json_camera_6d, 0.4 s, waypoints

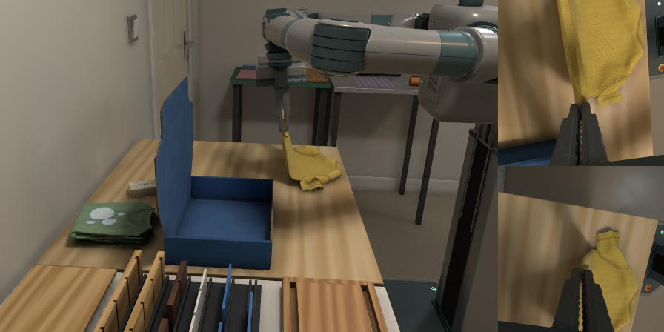R 105 -191 1522, 8 92 37, 100 -6 -8, 5. L 95 -108 1312, 8 93 37, 100 -6 -7, 3. Base. Camera 557, 3 -93 -37
{"right": {"position": [0.105, -0.191, 1.522], "rotation": [0.047, -0.379, 0.924, 0.995, -0.060, -0.075], "gripper": 0.005}, "left": {"position": [0.095, -0.108, 1.312], "rotation": [0.047, -0.371, 0.928, 0.995, -0.060, -0.074], "gripper": 0.003}, "base": [0.000, 0.000, 0.000]}

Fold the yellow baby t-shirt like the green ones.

{"right": {"position": [0.072, -0.163, 1.535], "rotation": [0.048, -0.378, 0.924, 0.998, -0.024, -0.062], "gripper": 0.007}, "left": {"position": [0.062, -0.079, 1.326], "rotation": [0.047, -0.371, 0.927, 0.998, -0.028, -0.062], "gripper": 0.000}, "base": [0.000, 0.000, 0.000]}
